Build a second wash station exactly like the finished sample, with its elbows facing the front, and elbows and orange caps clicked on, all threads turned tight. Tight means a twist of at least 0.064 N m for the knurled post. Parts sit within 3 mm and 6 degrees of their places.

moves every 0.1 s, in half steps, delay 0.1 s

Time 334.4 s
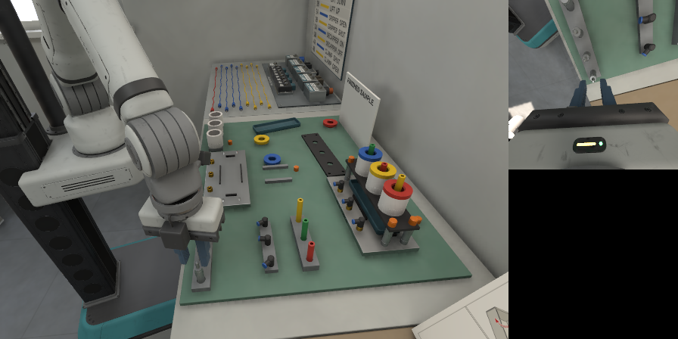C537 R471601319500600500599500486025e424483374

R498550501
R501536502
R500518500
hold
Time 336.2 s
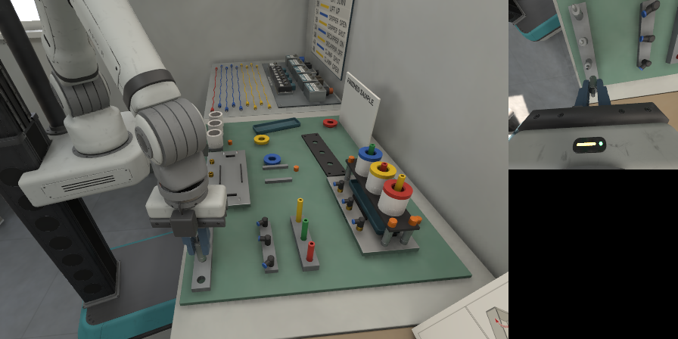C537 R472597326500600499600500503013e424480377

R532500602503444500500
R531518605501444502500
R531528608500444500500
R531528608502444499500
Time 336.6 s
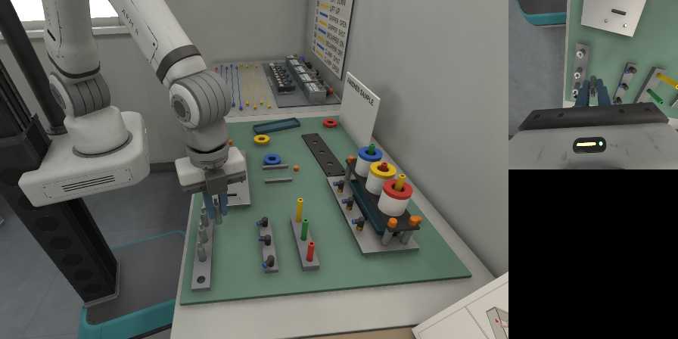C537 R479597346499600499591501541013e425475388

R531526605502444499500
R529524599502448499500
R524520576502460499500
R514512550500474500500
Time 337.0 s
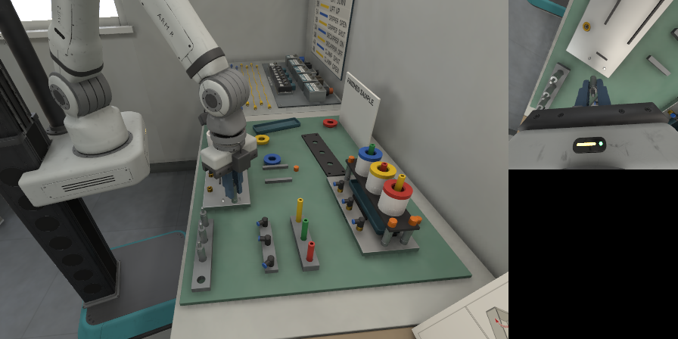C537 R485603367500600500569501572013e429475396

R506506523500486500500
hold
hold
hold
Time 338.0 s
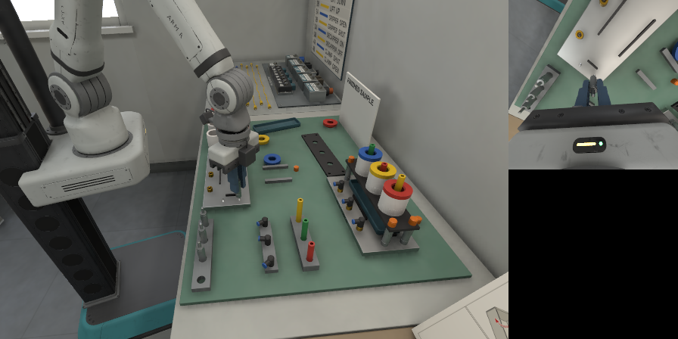C537 R486604372500600500563500578013e431475399

R501510502
R500512500
R500512500
R500510500
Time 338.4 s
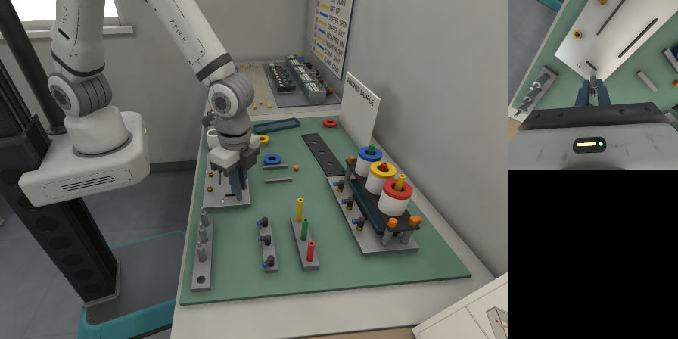C537 R487607372500600500563501578013e433476399

R500500500
hold
hold
hold
hold
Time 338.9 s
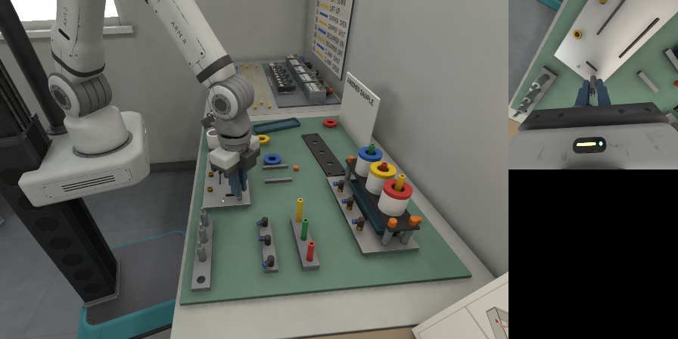C537 R487607372500600500563500578013e433476398

hold
R501500502500506500500
R501500502502528499500
R501500502502556499500
R500500500500586500500
R500500500500606500500
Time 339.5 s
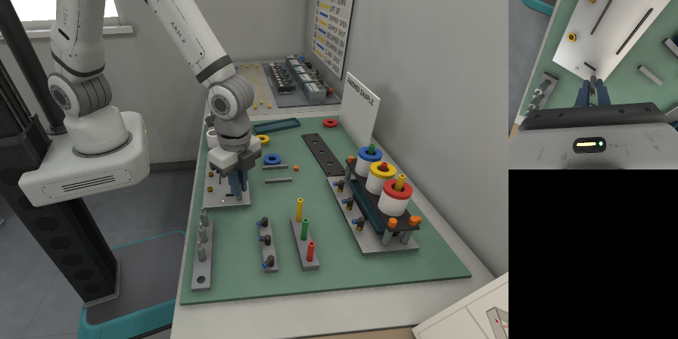C537 R487607372500600500576500565013e433476398

R500500500500616500500
R501500502500618500500
R501500502500618500500
R501500502500618500500
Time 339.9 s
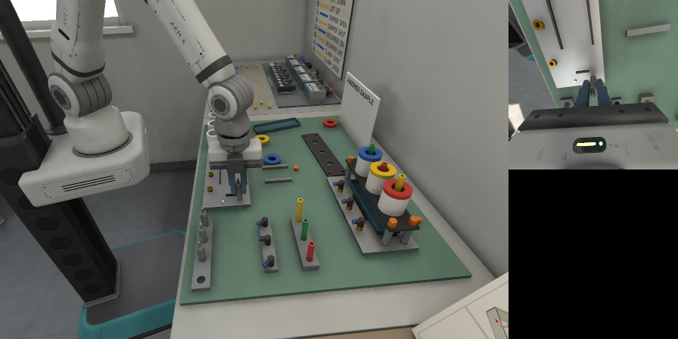C537 R486607372500600500600500493013e433476398

R501500502500618500500
R501500502500618500500
R501500502500618500500
R501500502500618500500
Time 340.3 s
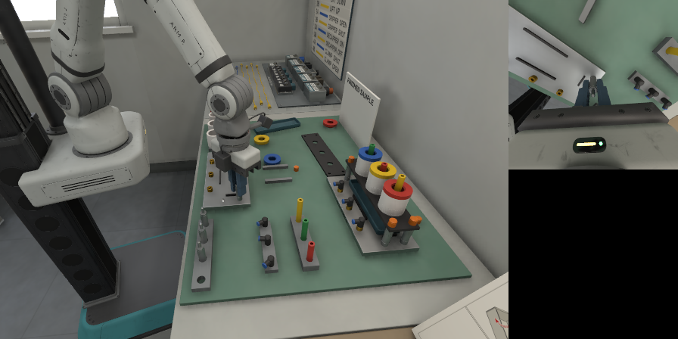C537 R486607372500600500563500422013e433476398

R501500502500620500500
R501500502500620500500
R501500502500618500500
R501500502500618500500
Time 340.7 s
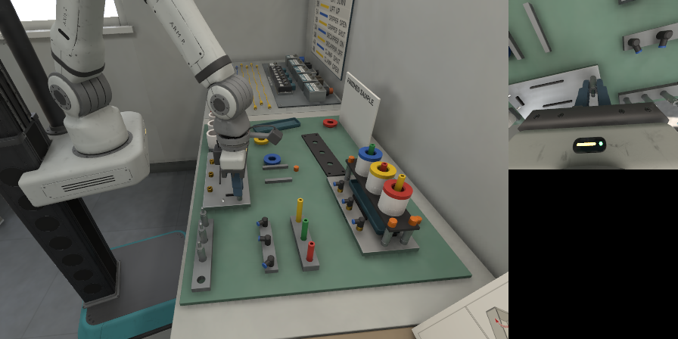C537 R486607372500600500484500401013e433476398

R501500502501618502500
R501500502501618502500
R501500502500618500500
R502500499500618500500
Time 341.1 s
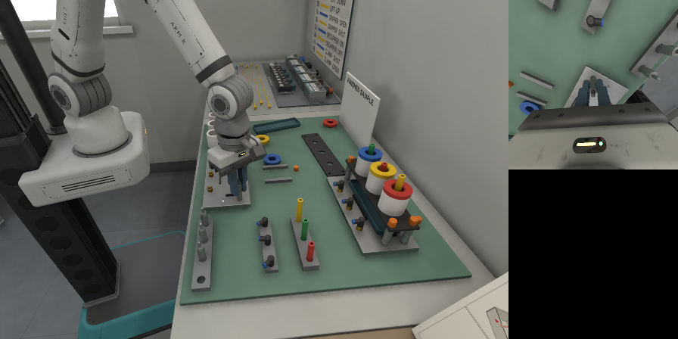C537 R486607372500600500417500444013e433476398

R502500499500618500500
R500500500500618500500
R500500500500618500500
R500500500500618500500
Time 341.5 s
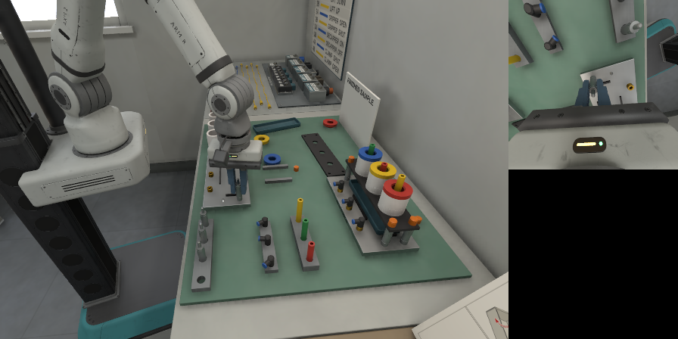C537 R486607372500600500403500523013e433476398

R500500500500618500500
R500500500500618500500
R500500500500618500500
R500500500500616500500
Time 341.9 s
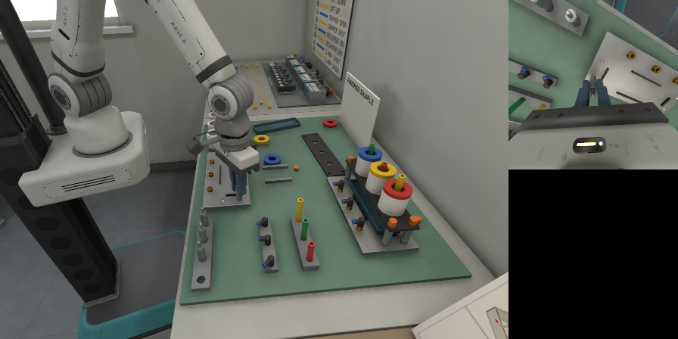C537 R487607372500600500451500587013e433476398

R500500500500600500500
R500500500500574500510
R500500500500518500508
R498500501500462500500
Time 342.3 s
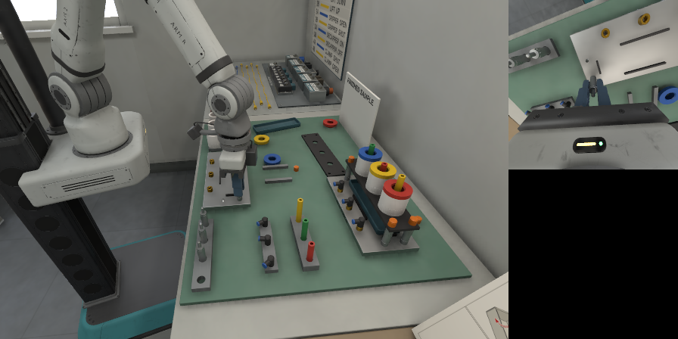C537 R487607372500600500517500598013e433476398

R500500500500416500500
R500500500500394500500
R500500500500384500500
R500500500500382500500
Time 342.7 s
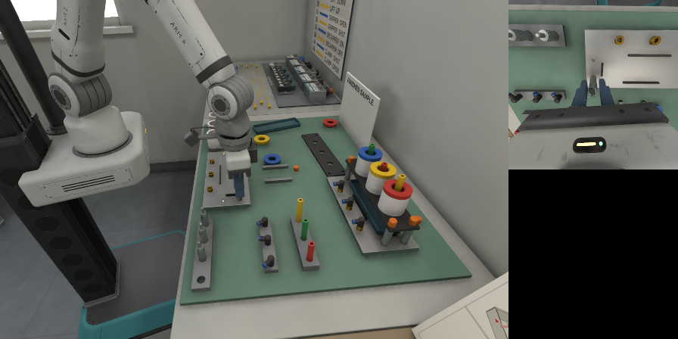C537 R487607372500600500472500596021e433476398

R500498500500380500500
R500498500500380500500
R500500500500382500500
R500500500500382500500
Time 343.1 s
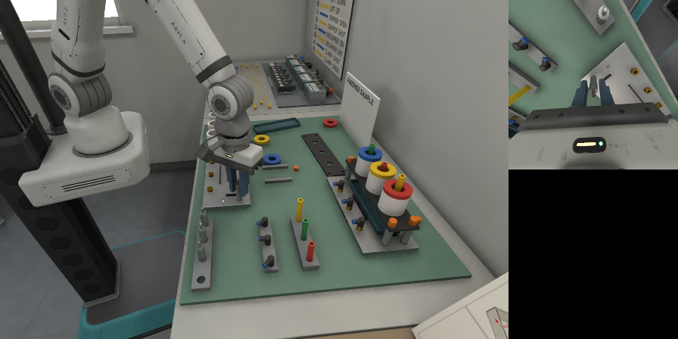C537 R487607372500600500410500544021e433476398

R500500500500382500500
R500500500500380500500
R500500500500380500500
R500500500500382500500
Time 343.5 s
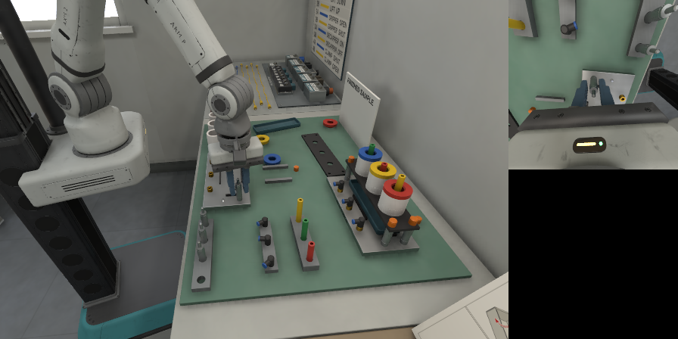C537 R487607372500600500407500464021e433476398

R500500500500382500500
R499500498500382500500
R499500498500380500500
R500498500500380500500
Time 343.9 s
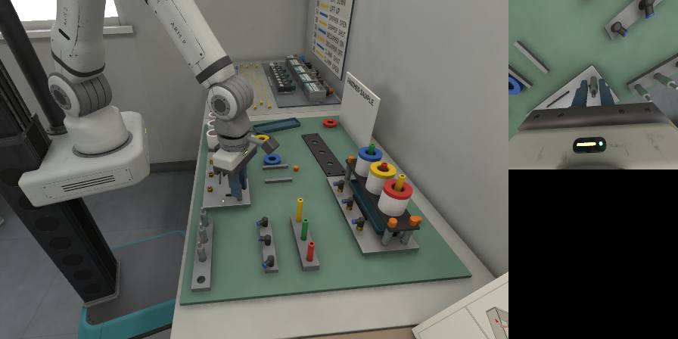C537 R487607372500600500464500407021e433476398

R500498500500382500500
R500500500500382500500
R500500500500382500500
R500500500500380500500
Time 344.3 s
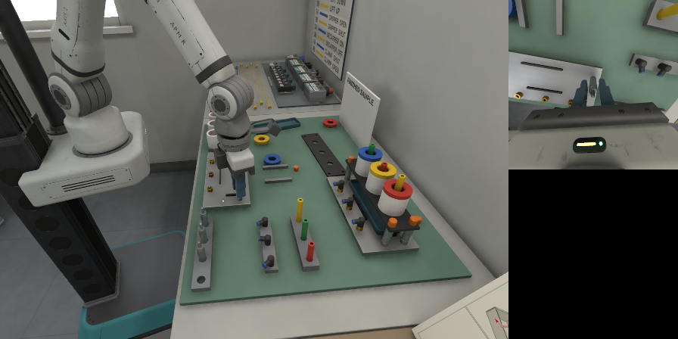C537 R487607372500600500544500410021e433476398

R500500500500380500500
R500500500500380500500
R500500500500382500500
R498498501500382500500
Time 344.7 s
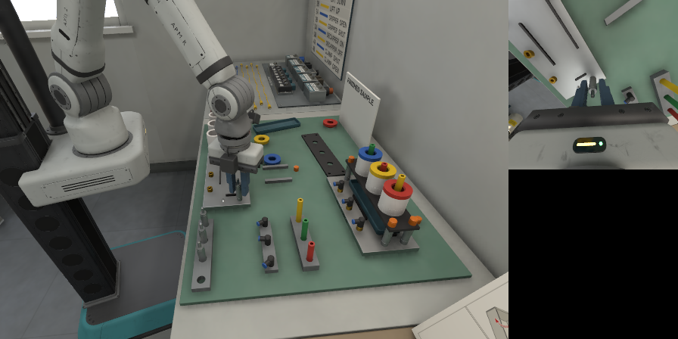C537 R487607372500600500596500473021e433476398

R498500501500382500500
R500500500502384499500
R500500500502400499500
R500498500500422500500
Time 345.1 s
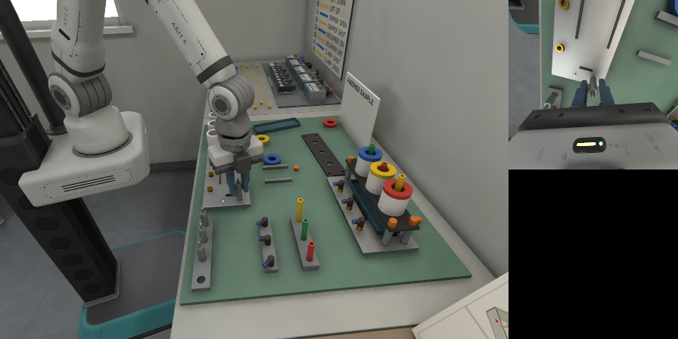C537 R486607372500600500585500552021e433476398

R500500500499454498500
hold
hold
R500498500500500500500
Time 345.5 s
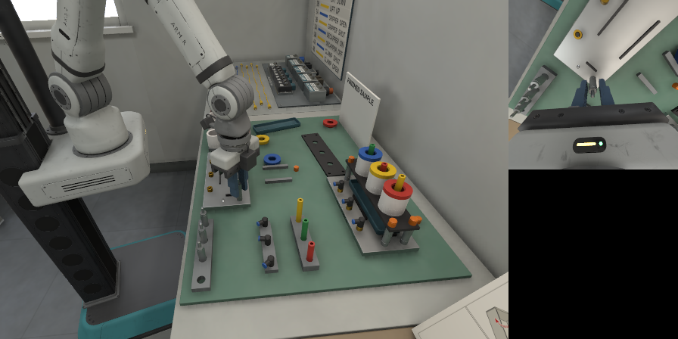C537 R487607372500600500560500580021e433476398

hold
R500500500500514500489
R500500500500542500500
R500500500500574500500
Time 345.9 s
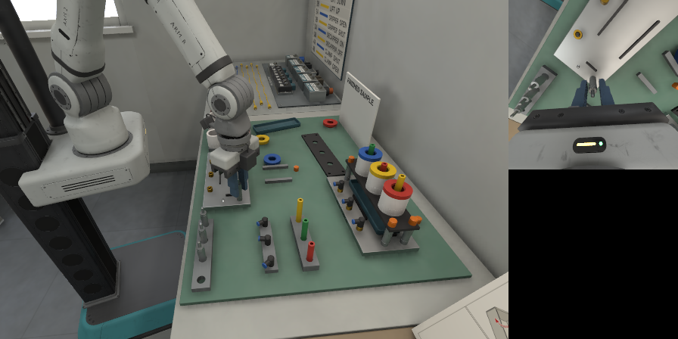C537 R487607372500600500563500578021e433476398

R500500500500598500500
R500500500500612500500
R500500500500618500500
R501500502500620500497
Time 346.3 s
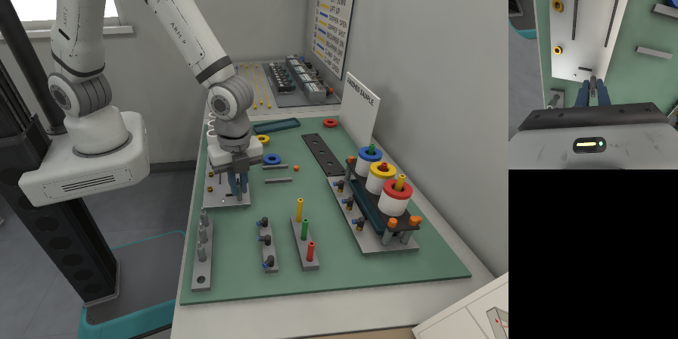C537 R486607372500600500596500527013e433476398

R501500502500620500497
R501500502500618500497
R501500502500618500506
R501500502500618500500
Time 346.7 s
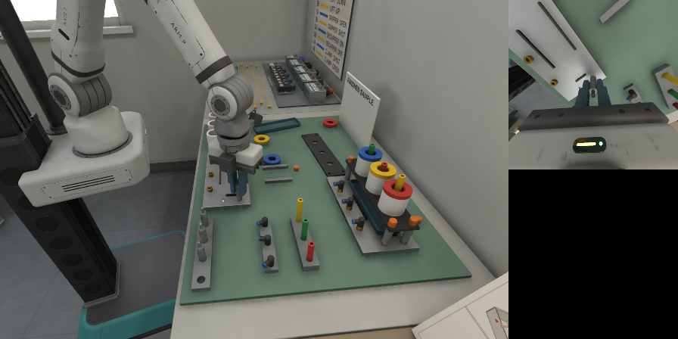C537 R486607372500600500585500447013e433476398

R501500502500620500500
R501500502500620500500
R501500502500618500500
R501500502500618500500
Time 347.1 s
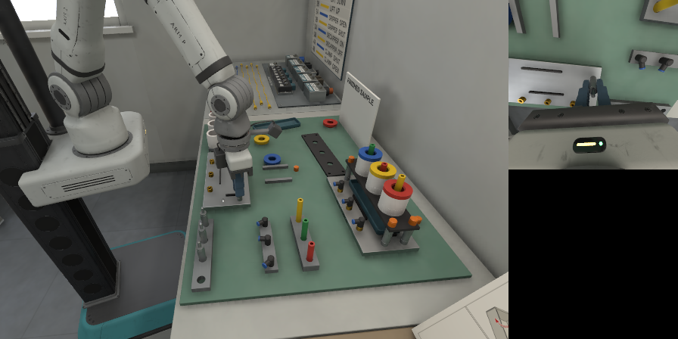C537 R486607372500600500517500402013e433476398

R501500502500618500500
R501500502500620500500
R500500500500620500500
R500500500500618500500
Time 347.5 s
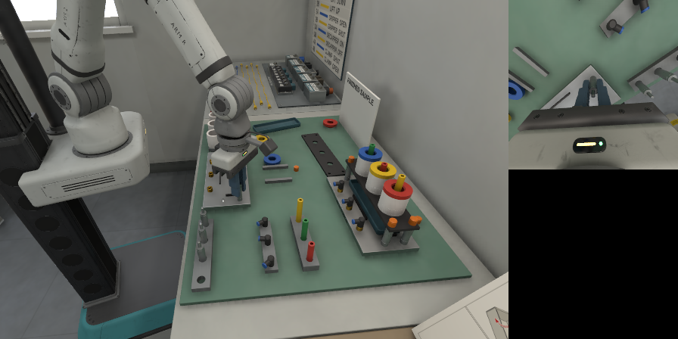C537 R486608372500600500439500421013e433476398

R500500500500618500500
R500500500500618500500
R500500500500620500500
R500500500500620500500
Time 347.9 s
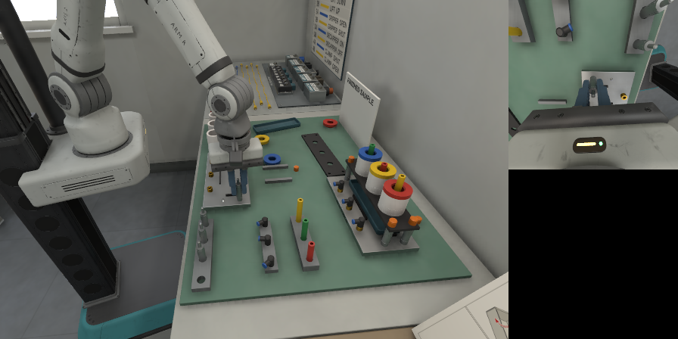C537 R486608372500600500400500491013e433476398

R500500500500620500500
R500500500500618500500
R500500500500618500500
R500500500500618500500
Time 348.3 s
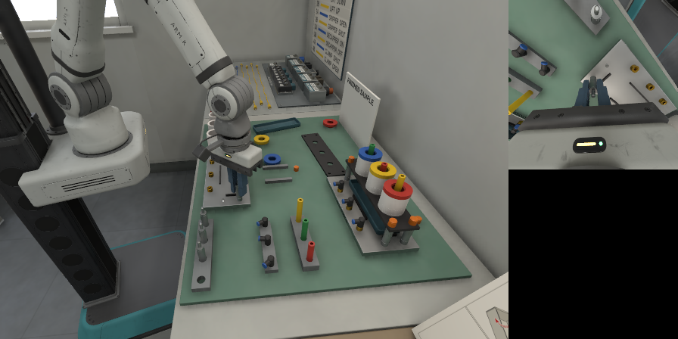C537 R486608372500600500426500568013e433476398

R500500500500620500500
R500500500500610500500
R500500500500592500500
R500500500500548500510
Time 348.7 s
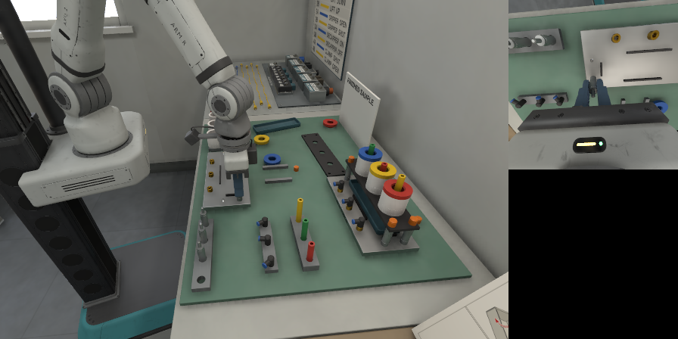C537 R486608372500600500499500600013e433476398

R500500500500488500508
R500500500500436500500
R500498500500402500500
R500498500500388500500
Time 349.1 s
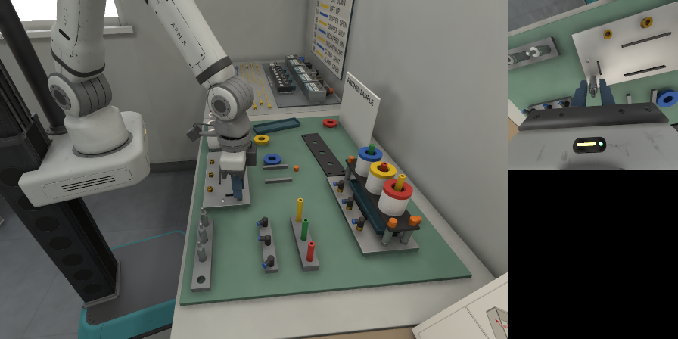C537 R486608372500600500501500600021e433476398

R500500500500382500500
R500500500500380500500
R500500500500380500500
R500498500500382500500
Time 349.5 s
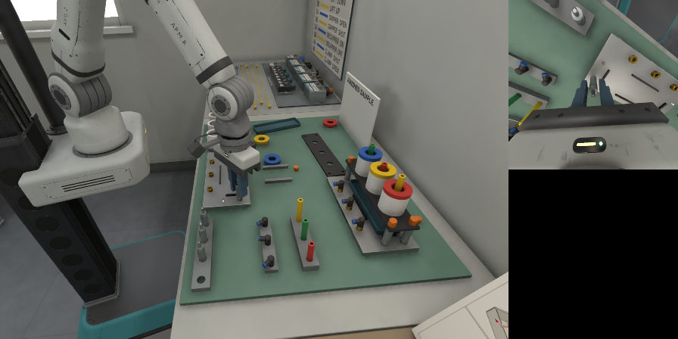C537 R486608372500600500428500570021e433476398

R500500500500382500500
R500500500500382500500
R500500500501380502500
R500500500501380502500
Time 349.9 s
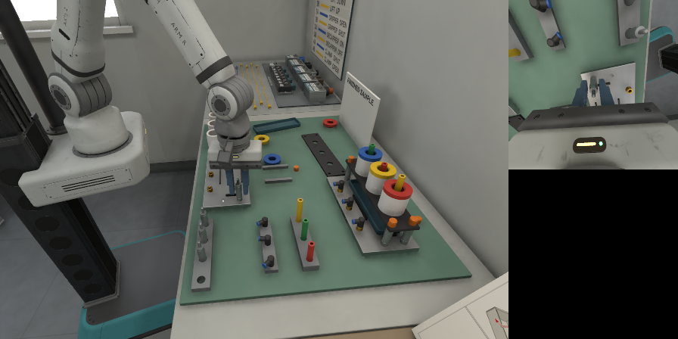C537 R487608372500600499400500494021e433476398

R500500500500382500500
R500500500502382499500
R500498500500382500500
R500500500500380500500
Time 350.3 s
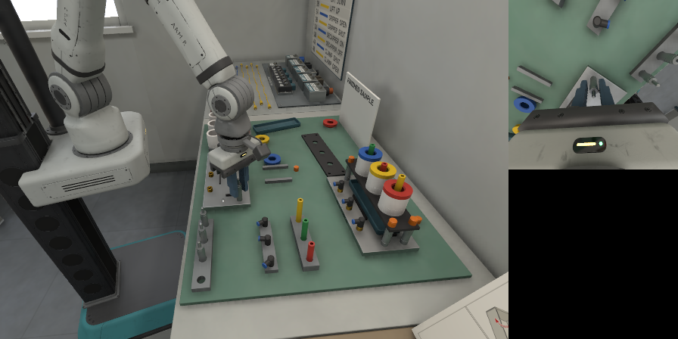C537 R487608372500600500437500422021e433476398

R498500501500380500500
R498500501500382500500
R500500500500382500500
R500500500500382500500
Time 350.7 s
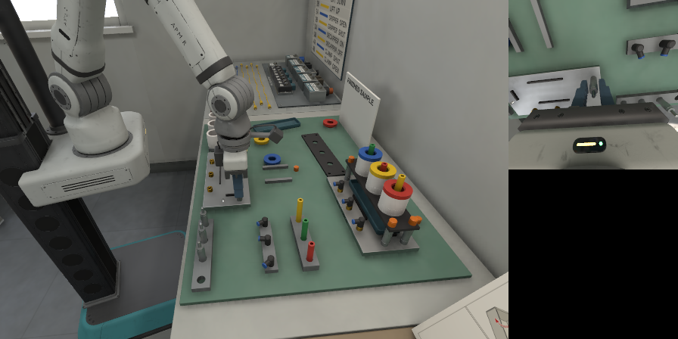C537 R486608372500600500515500401021e433476398

R500500500500380500500
R500498500500380500500
R500498500502382499500
R500500500502382499500
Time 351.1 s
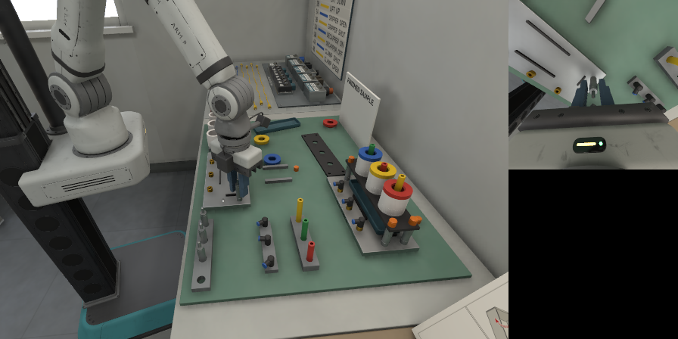C537 R486608372500600500583500445021e434476398

R499500498500382500500
R500500500500380500500
R500500500500380500500
R500500500500392500500
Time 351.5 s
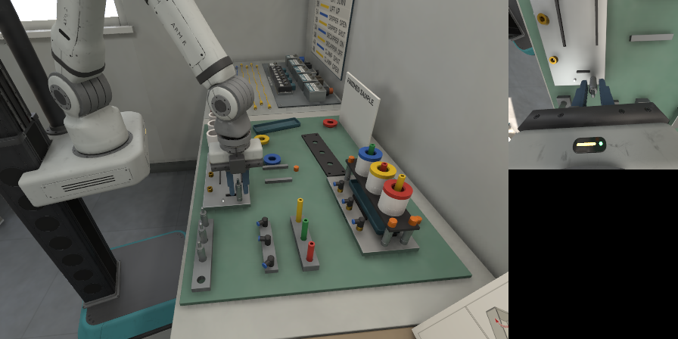C537 R486608372500600500597500524021e433476398

R500500500500410500500
R500498500502438499500
R500500500502468499500
hold
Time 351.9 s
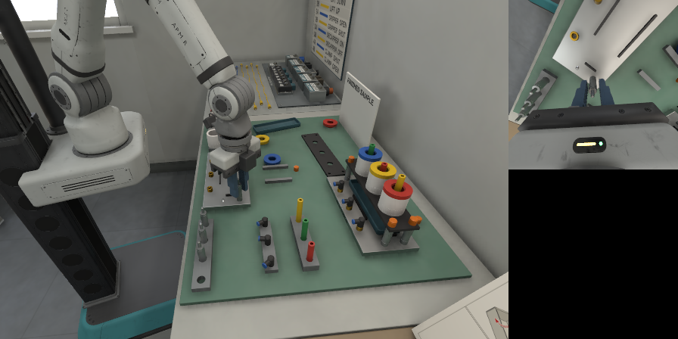C537 R487608372500600500564500577021e434476398

R500500500
hold
R500498500500506500489
R500500500500528500500
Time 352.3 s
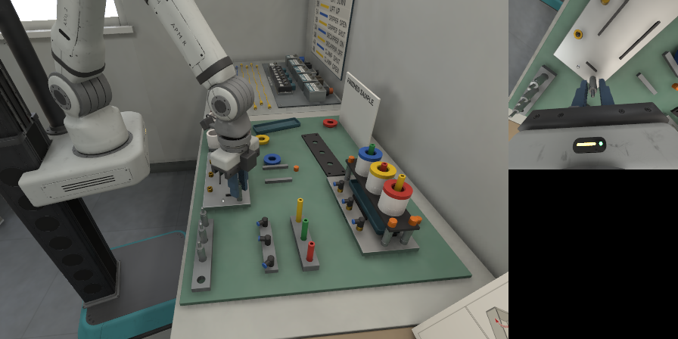C537 R487608372500600500560500580021e433476398

R500500500498556501500
R500500500498586501500
R500500500500608500500
R501500502500618500496
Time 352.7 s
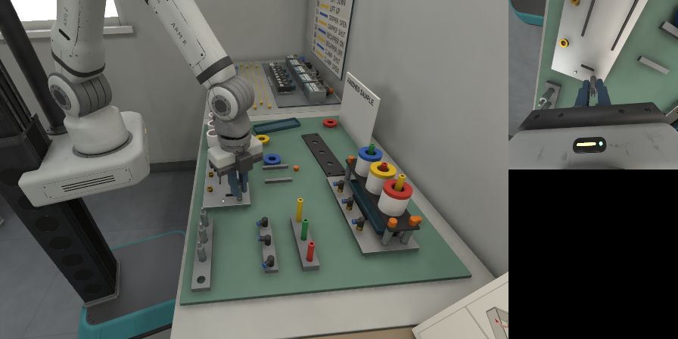C537 R486608372500600500589500546013e433476398

R501500502500618500500
R501500502500618500500
R501500502500620500500
R501500502500620500500
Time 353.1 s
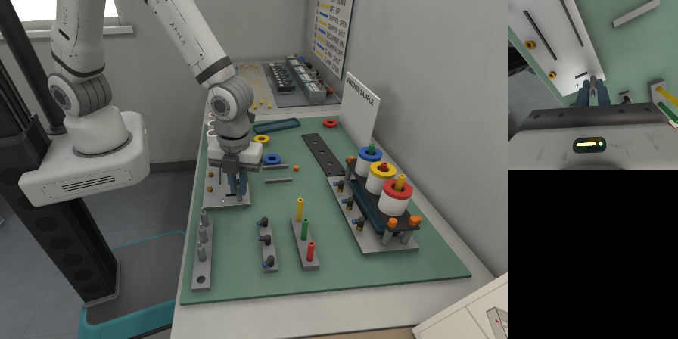C537 R486608372500600500594500466013e433476398

R501500502500618500500
R501500502500618500500
R501500502500620500500
R501500502501620502500
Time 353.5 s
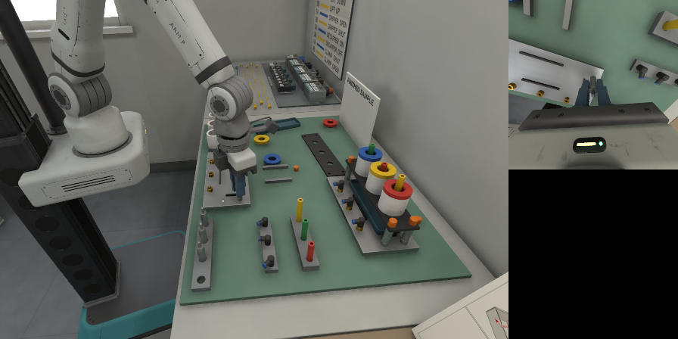C537 R486608372501600500538500407013e433476398

R501500502501618502500
R501500502501618502500
R503500500501620502500
R503500500501620502500
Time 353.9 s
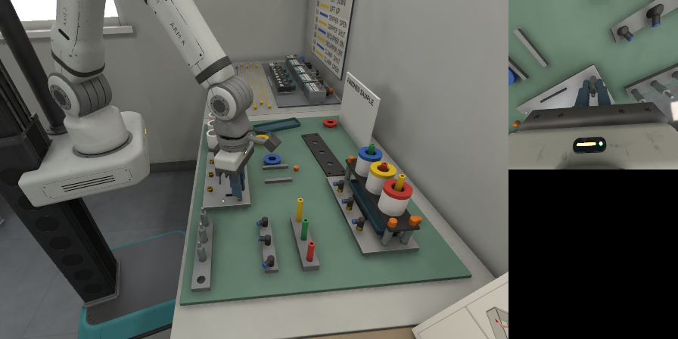C537 R486608372500600500457500410013e433476398

R502500499500618500500
R502500499500618500500
R502500499500620500500
R502500499500620500500
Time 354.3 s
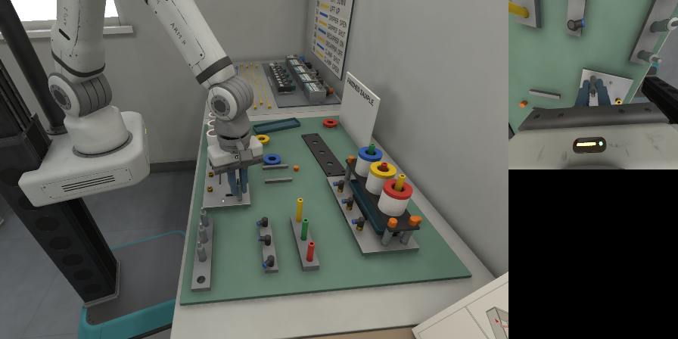C537 R486608372500600500404500471013e433476398

R502500499500618500500
R500500500500618500500
R500500500500620500500
R500500500500620500500
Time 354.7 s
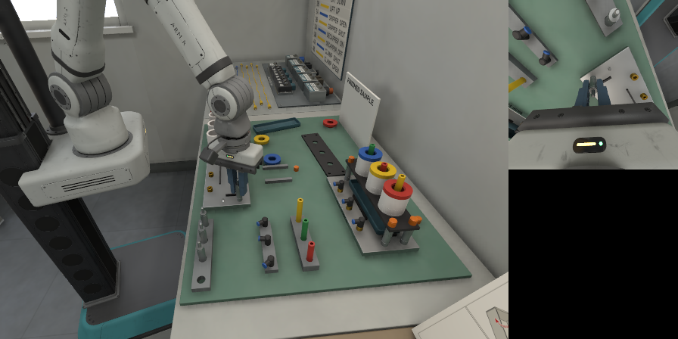C537 R486608372500600500414500551013e433476398

R500500500500618500500
R500500500500618500500
R500500500500616500500
R500500500500602500500
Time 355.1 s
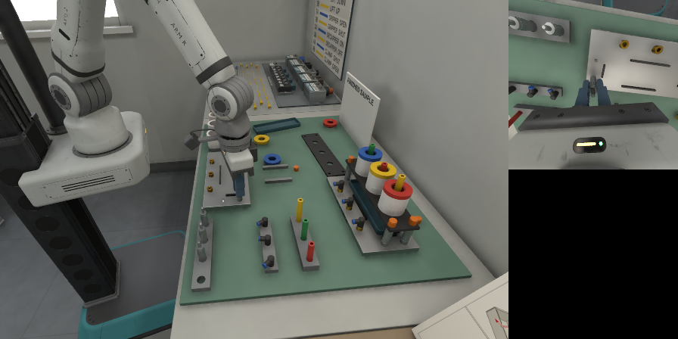C537 R487608372500600500479500598013e433476398

R500500500500576500510
R500500500500520500508
R500500500500466500500
R500500500500424500500
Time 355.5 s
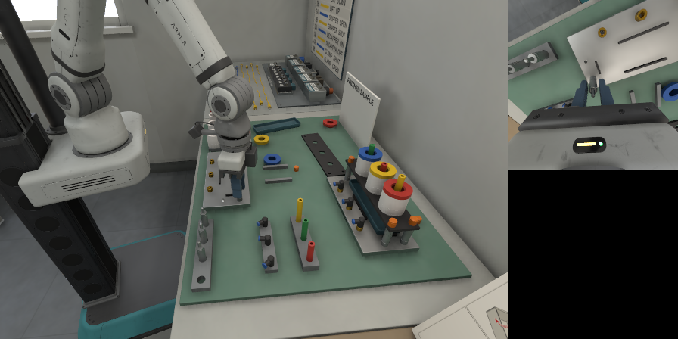C537 R487608372500600500515500599023e433476398

R500500500500402500500
R500500500500394500500
R500500500500392500500
R500500500500392500500
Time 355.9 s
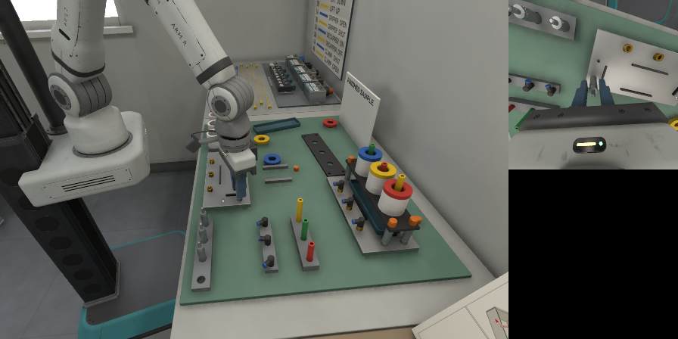C537 R487608372500600500451501587021e434476398

R500500500500392500500
R500500500501392502500
R500498500501392502500
R500498500500392500500
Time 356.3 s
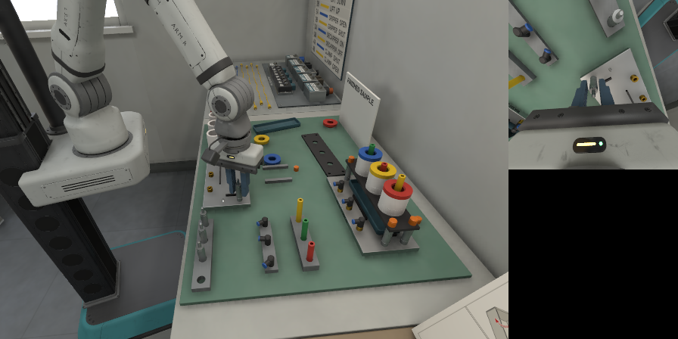C537 R487608372500600500404500529021e434477398

R498500501502394499500
R498500501500408500500
R500500500500432500487
R500500500500484500500
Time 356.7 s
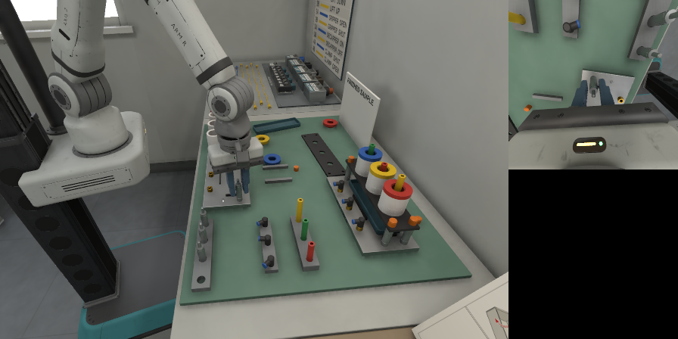C537 R486608372500600500407500462021e434477398

R500500500500534500500
R500500500500576500500
R502500499500598500500
R502500499500608500500
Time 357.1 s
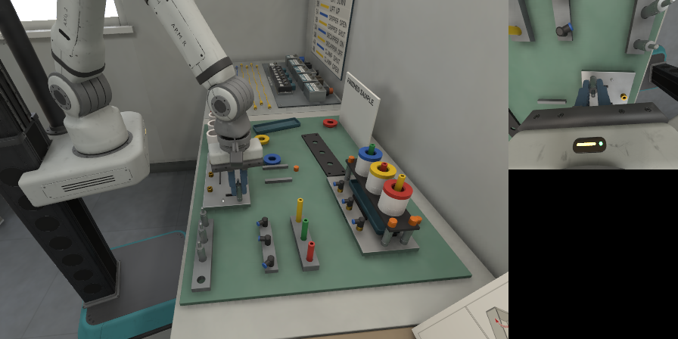C537 R486608372500600500401500489013e434476398

R502500499500608500500
R500500500500608500500
R500500500500608500500
R500500500500608500500
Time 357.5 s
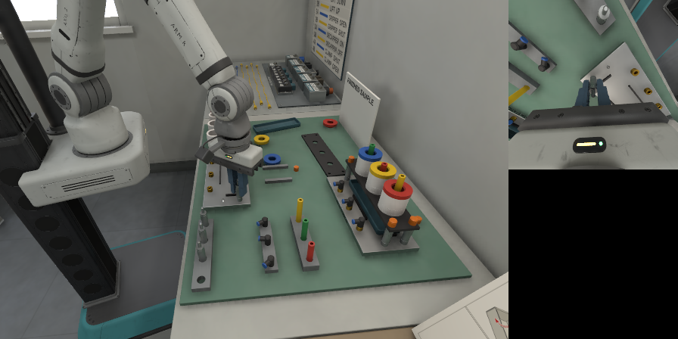C537 R486608372500600500420500560013e434476398

R500500500500608500500
R500500500500610500500
R500500500500608500500
R500500500501594502504
